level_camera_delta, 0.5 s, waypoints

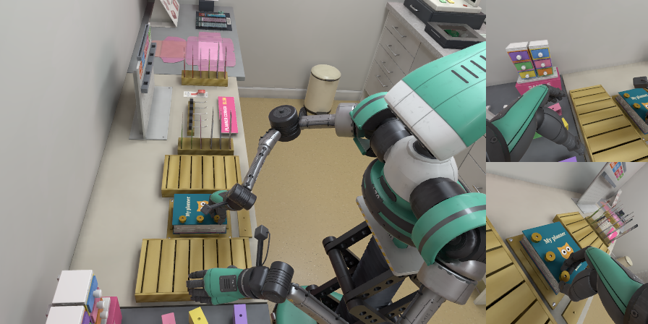R 1 965 826, 0 100 0, -47 0 88, 20, tips 15 31 124, 25 65 126, 7 67 124, -9 40 58, -22 41 53. L 5 830 525, -10 83 55, 99 1 16, 96, tips 15 12 123, 21 -106 124, 4 -106 125, -13 -107 122, -28 -104 102. Base. Camera 1001, 6 65 75, 100 -9 0

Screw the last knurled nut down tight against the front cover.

R500499503500389499509t500494500i499505500m500502500r500499502l500500502 L501500501 B500500500
